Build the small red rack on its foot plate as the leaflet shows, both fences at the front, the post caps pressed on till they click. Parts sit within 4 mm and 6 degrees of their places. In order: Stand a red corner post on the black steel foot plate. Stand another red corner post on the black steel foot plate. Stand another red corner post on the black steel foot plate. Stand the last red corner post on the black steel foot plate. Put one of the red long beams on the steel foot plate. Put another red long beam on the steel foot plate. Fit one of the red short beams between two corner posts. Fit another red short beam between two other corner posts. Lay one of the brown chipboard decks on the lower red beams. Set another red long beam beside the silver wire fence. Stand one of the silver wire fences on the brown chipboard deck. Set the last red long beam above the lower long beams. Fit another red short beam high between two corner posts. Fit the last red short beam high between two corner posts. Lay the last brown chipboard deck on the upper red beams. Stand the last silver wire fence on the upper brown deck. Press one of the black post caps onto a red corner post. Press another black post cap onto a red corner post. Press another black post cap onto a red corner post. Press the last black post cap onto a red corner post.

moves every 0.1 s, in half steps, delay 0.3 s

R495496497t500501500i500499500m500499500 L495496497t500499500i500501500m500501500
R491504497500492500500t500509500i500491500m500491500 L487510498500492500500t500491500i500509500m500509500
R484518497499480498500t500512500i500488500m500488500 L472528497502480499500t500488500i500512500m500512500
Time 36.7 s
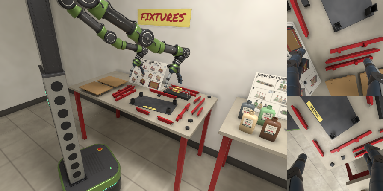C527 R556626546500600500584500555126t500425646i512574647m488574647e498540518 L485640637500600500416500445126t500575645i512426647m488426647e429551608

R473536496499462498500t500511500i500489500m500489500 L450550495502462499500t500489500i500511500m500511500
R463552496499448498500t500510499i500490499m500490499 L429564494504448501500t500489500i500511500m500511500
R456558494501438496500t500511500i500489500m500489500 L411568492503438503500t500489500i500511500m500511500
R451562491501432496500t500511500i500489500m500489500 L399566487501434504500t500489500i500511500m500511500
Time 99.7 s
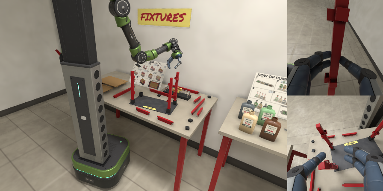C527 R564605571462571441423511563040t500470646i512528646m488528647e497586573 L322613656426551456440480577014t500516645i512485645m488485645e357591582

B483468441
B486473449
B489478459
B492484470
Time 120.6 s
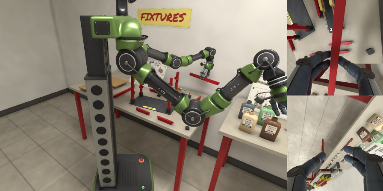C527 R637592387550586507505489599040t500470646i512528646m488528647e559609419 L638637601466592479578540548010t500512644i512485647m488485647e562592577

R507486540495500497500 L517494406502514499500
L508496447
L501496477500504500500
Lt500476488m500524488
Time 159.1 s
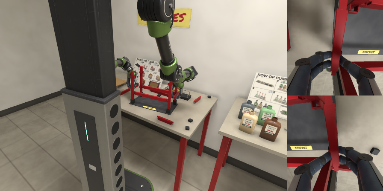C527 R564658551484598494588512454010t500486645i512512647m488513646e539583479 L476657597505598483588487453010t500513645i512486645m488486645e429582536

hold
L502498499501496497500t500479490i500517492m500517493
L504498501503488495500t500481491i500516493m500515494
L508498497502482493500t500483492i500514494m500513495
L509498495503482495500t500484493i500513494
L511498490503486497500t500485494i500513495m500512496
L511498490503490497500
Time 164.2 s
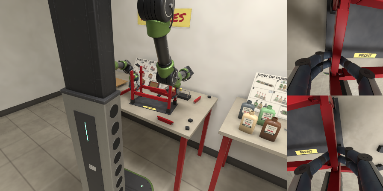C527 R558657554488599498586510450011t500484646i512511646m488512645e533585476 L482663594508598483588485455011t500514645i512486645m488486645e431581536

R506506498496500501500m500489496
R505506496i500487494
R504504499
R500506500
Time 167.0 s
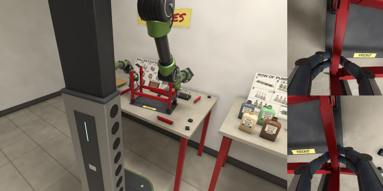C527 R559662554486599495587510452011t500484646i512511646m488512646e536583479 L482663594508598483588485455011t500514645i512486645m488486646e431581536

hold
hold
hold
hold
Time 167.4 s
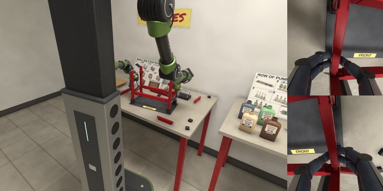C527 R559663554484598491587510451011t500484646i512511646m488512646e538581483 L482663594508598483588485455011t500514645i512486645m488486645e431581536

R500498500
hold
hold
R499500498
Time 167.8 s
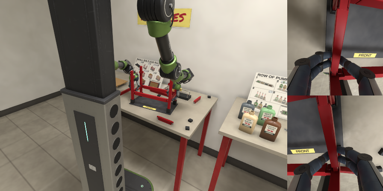C527 R559663554483598491587510451011t500484646i512511646m488511646e538581483 L482663594508598483588485455011t500514645i512486645m488486645e431581536

R499498498
Rt500516493i500489496m500490496
hold
hold
hold
R499498498
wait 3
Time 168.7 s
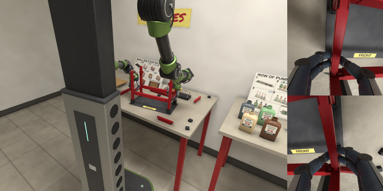C527 R559663554483598491587510451011t500484646i512511646m488512646e538581483 L482663594508598483588485455011t500514645i512486645m488486645e431581536

R499502498t500511496i500493497m500493497 Lt500490496i500506498m500506498
R499506498t500503499i500498499m500498499 Lt500498500i500501500m500502500
Rt500499500i500501500m500501500 Lt500501500i500499500m500499500
Rt500498500i500502500m500502500 Lt500502500i500498500m500498500
Rt500497500i500503500m500504500 Lt500503499i500496500m500496500
R499496498t500495500i500507500m500506500 L499496498t500506499i500494500m500494500
R501482497t500487500i500516500m500514501 L496482499t500517500i500485501m500485501
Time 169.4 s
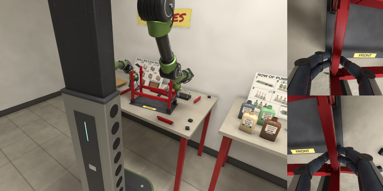C527 R559663554484598491587510451014t500482646i512513646m488513646e538581483 L482663595508598483588485455014t500516646i512485645m488485646e431581536

R504468494t500480500i500522500m500521501 L492466501t500522500i500478501m500478501
R510454491t500476500i500526500m500526501 L487452504t500526500i500473501m500473501
R520446485t500474499i500528500m500528500 L478444509t500526500i500471500m500471500
R546444472t500479500i500524500m500524500 L453446522t500521500i500479500
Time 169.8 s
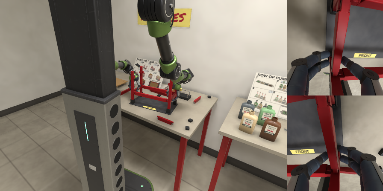C527 R559663555484598491587510451033t500473646i512523647m488522646e538581482 L482662595508598483588485455035t500527645i512475646m488475646e430582535

R566444465t500487499 L428452537
R559424481499502498500 L420466543502498499500
R532396508503502497500 L422482545504494499500i500499500
R491376530505502496500 L427496528505494496500
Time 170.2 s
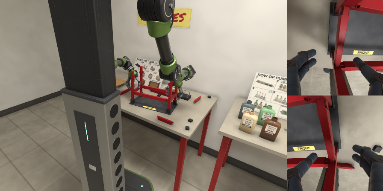C527 R564654552484598491587510451092t500444646i512554647m488553647e539582479 L477653597508598483588485456095t500556646i512444647m488445647e427583535

R458372539507502496500 L429506513507496496500
R430378544507500496500 L428512492507498496500
R413386548509498495500 L430518479509500497500
R401394550509496497500 L431520470511500496500
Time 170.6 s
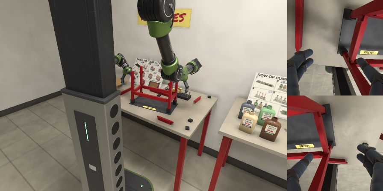C527 R568638553485599493586510450100t500441645i512558647m488558647e539582479 L465651604510598486589485457100t500559646i512442647m488442646e423583536

R394400550509496497500 L431520464511500496500
R387406548511494501500 L432520459511502494500
R385414542511494503500 L435520456509502495500
R396428535510496505500 L443518460509502497500
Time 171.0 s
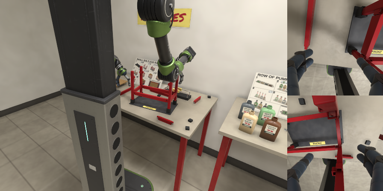C527 R555620561488599498587509452100t500441645i512558647m488558647e533583481 L454654601513599491589485457100t500559645i512442647m488442646e417587528

R415442524510496505500 L453514465508500497500
R446464514 L469508477
R472480505
hold
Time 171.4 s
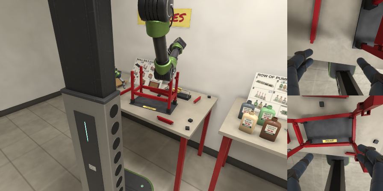C527 R537607568487599503588512455100t500441645i512558647m488558647e528583484 L443657595515599496588484455100t500559645i512442647m488442646e414590519

hold
hold
hold
B501501500
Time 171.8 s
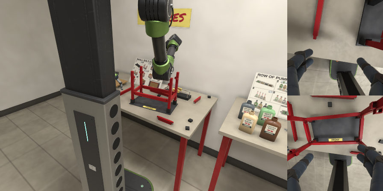C527 R532604570486599505589515456100t500441645i512558647m488558647e527583484 L441658593516599497588485455100t500559645i512442647m488442646e413591517

B503506499
L499500498 B506513497
B510520496
B514526495
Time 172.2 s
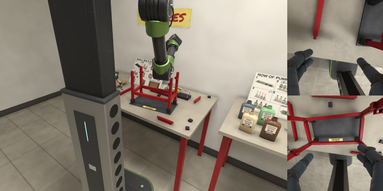C527 R532604570486599505588515456100t500441645i512558647m488558647e527583485 L440658593516599497588485455100t500559645i512442647m488442646e413591518

B517532494
B520538493
B522543492
B525547491
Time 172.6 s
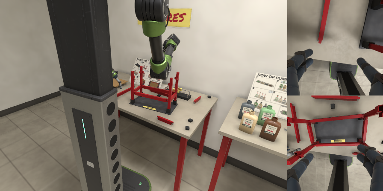C527 R528604577486599505588515455100t500441645i512558647m488558647e520583494 L436658602516599497588485454100t500559645i512442647m488442646e407591528

B527551490
B529555489
B531559489
B532561488
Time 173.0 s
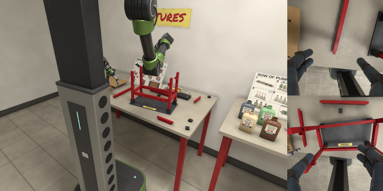C527 R518604593486599506587515452100t500441645i512558647m488558647e508583511 L427658620516599497586485452100t500559645i512442647m488442646e396591548

B533562488
B534563488
B534564488
B533563488
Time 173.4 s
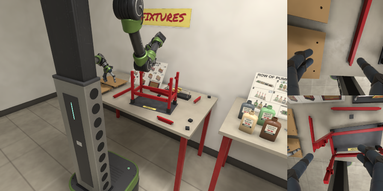C527 R506604615486599506585515449100t500441645i512558647m488558647e493583533 L417658645516599496585485449100t500559645i512442647m488442646e382591574

B532561488
B532559488
B530557489
B528554490
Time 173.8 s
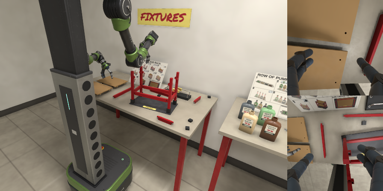C527 R494604639487599507583515446100t500441645i512558647m488558647e478583557 L406658672515599496583485446100t500559645i512442647m488442646e369591602

B526550490
B524545491
B521540492
B518535494
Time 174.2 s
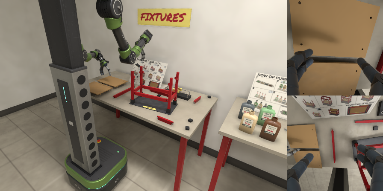C527 R484604660487599507581515444100t500441645i512558647m488558647e466583577 L397658696515599495581485443100t500559645i512442647m488442646e358591626

B515529495
B512523496
B509516496
B505509498
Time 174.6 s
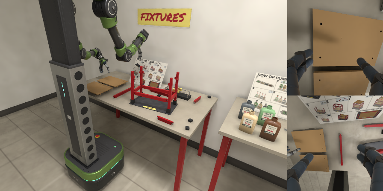C527 R478604674487599507580515442100t500441645i512558647m488558647e459583591 L391658712515599495580485442100t500559645i512442647m488442646e352591643

hold
hold
hold
hold
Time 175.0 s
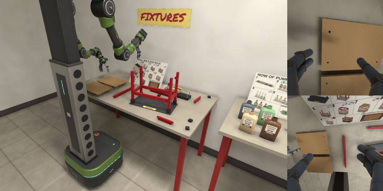C527 R476604680487599507580515441100t500441645i512558647m488558647e456583596 L390658718515599494579484441100t500559645i512442647m488442646e350591647

hold
R478524505 L498504501
R458550508 L500508500
R432582510502500499500 L501512497
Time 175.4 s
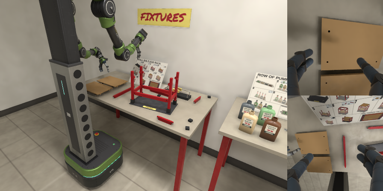C527 R476604679487599508580515441100t500441645i512558647m488558647e456583596 L390658718515599495579485441100t500559645i512442647m488442646e350591648

R413604512504500499500 L503514497
R401618514 L503516497
R396624516506500498500 L501518497
R396626516505500496500 L502520499
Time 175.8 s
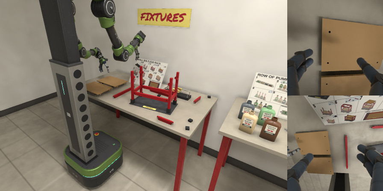C527 R469612681487599508580515441100t500441645i512558647m488558647e451586592 L390659718515599495579485441100t500559645i512442647m488442646e350591648

R395626514 L502520499
R396628511505500496500 L503520497
R400630510505500496500 L503520497
R412632508507500496500 L503518497
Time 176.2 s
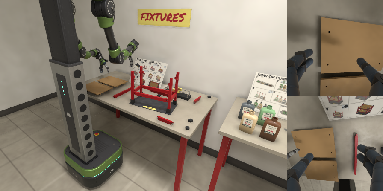C527 R453632684489599509580515442100t500441645i512558647m488558647e444589587 L390663718515599495579485441100t500559645i512442647m488442646e350591649

R430630504 L501516497
R456612500 L501510497
R478586499
R493552498
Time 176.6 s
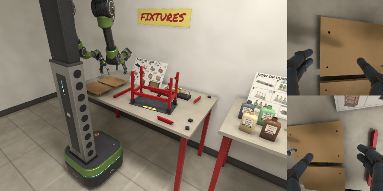C527 R437653686491599511580514442100t500441645i512558647m488558647e439590586 L391666718515599495579485441100t500559645i512442647m488442646e351590650

hold
hold
hold
hold
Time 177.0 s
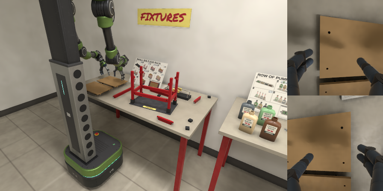C527 R433667686491599512580514442100t500441645i512558647m488558647e439589588 L391667718515599495579485441100t500559645i512442647m488442646e351590650

hold
hold
L501498497
L503498497
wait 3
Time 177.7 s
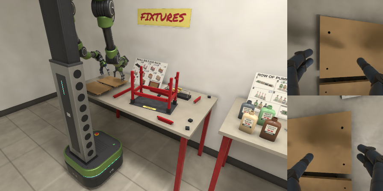C527 R433668687491599513580514442100t500441645i512558647m488558647e439589588 L391667718515599495579485441100t500559645i512442647m488442646e351590650

R501526496 L498528494
R500554494 L497556492
R499566496 L499568492
R496560499 L504560492503500501500
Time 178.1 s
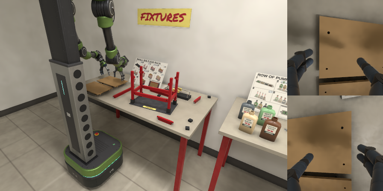C527 R433668687491599513580515442100t500441645i512558647m488558647e439589588 L391667718515599495579485441100t500559645i512442647m488442646e351590650

R491540505 L511540488
R485522507 L515522487
R484508508 L516508484
R484500509 L516502486
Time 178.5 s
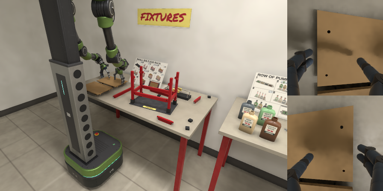C527 R433677687491599512580514442100t500441645i512558647m488558647e439587593 L391677717515599495579485441100t500559645i512442647m488442646e352589653

Ri500499500m500499500 L511498488
R492496503i500496500 Lm500503501
R496490501m500494501 L504490492i500505501m500505501
R496480499i500493501m500493501 L504480494i500507501m500507501
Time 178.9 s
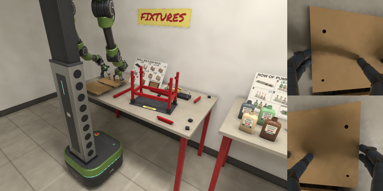C527 R431679688492599512580514442104t500441645i512562646m488562646e439586595 L394679715514599496579486441104t500559645i512438646m488438646e352589652

R496458499i500491501m500492501 L504460494499500498500i500508501m500508502
R497436499i500490502m500491501 L504438492i500509501m500509502
R502408499i500489502m500490501 L508410493i500510501m500510502
R512388498i500489502m500489501 L518390490i500511502m500512502
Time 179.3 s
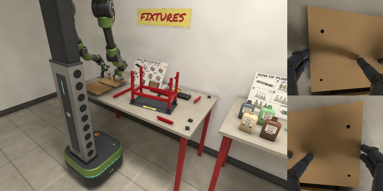C527 R430678688491599512580514442105t500441645i512563645m488563646e439587594 L394678715514599496579486441105t500559645i512437646m488437646e352590651

R530380496i500488502m500488501 L539382489i500512502m500512502
R551380494i500487502m500488501 L557384487i500513502m500513502
R568386494501500502500m500487502 L575390486i500514502m500514502
R578392493i500486502m500487502 L587394484i500515502m500515502
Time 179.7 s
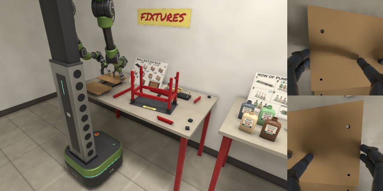C527 R432665688491599513580514442104t500441645i512562646m488562646e438589587 L395664715515599496580486441105t500559645i512437646m488437646e351591646

R584396491i500486502m500486502 L593398482m500516502
R585398491i500485502m500485502 L595398481i500516501m500516501
R585398491i500484502 L595400481m500517501
R585398491m500484502 L595398481i500517501m500517501
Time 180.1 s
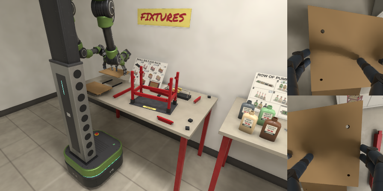C527 R443647687491599513580515442104t500441645i512562646m488562646e441590586 L406647714514599496580486441104t500559645i512438646m488438646e354591646

R585396491i500483502m500483502 L597398481i500516502m500517501
R585396491i500482502 L597398482i500516502
R584398491m500482502 L597398481i500516502
R584398491i500481502m500481502 L597398482i500517502m500517502
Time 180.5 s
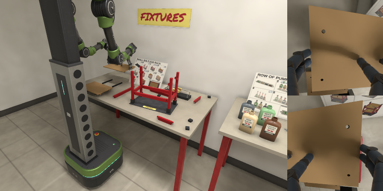C527 R457632685491599513580515442103t500441645i512561646m488562646e446588588 L420632713514599496580486441102t500559645i512440646m488440646e359589649

R584398491 L597398481
R581400490i500481502m500481502 L595400481m500518502
R569410492i500481501m500481501 L584412481i500518502
R555426494i500480501m500481501 L570428483
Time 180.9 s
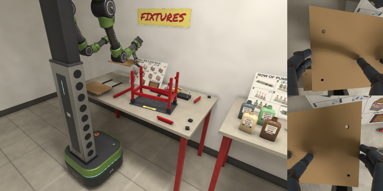C527 R472616684491599513580515442103t500441645i512561646m488561646e453585593 L435616711514599496580486441102t500559645i512440646m488440646e367586655

R531450498m500480501 L548452486m500519502
R513472500 Li500519502
hold
Ri500480501 L508490491i500519501m500520501
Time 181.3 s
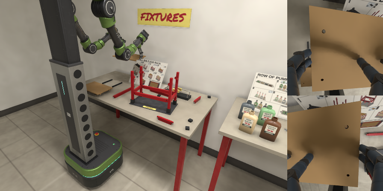C527 R484604682491599513580515442101t500441645i512559646m488559646e460581597 L447604710514599496580487441102t500559645i512440646m488440646e374582659

Rm500480501 Li500519501
L508494491i500520501m500520501
Lm500520501
Rm500480502 B498497500
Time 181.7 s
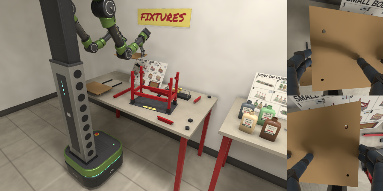C527 R486602682491599512580514442101t500441645i512559646m488559646e460581598 L448602710514599496580486441102t500559645i512441646m488441646e375581660

Ri500480501 Lm500520501 B496491502
Rm500479502 Li500520501m500521501 B493484503
L510494484499502498500 B489478504
Ri500479501 B485472505
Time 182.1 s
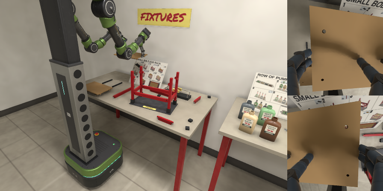C527 R486602681491599512580514442101t500441645i512559646m488559646e461581596 L448602709514599496580486441101t500559645i512441646m488441646e376581658

B483465506
Rm500479501 B480460507
Li500521501 B478455508
Lm500521501 B476450509
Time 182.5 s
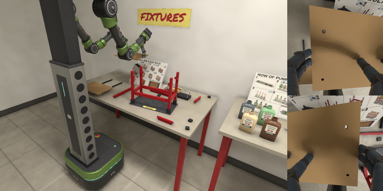C527 R490602672491599512581514443101t500441645i512559646m488559647e467581586 L452602700514599496580486442101t500559645i512441646m488441646e381581646

Lm500522501 B474446510
B472443511
Rm500478501 B471440511
Li500521501 B469438511
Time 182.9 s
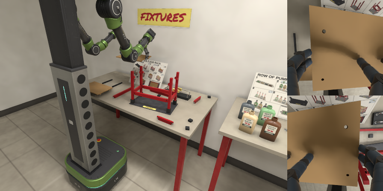C527 R498602655491599512582514445101t500441645i512559646m488559647e478581567 L459602681514599496582486444101t500559645i512441646m488441646e390581626

B468437511
Ri500479501 B469436512
Lm500522501 B469435512
Li500522501 B469436512
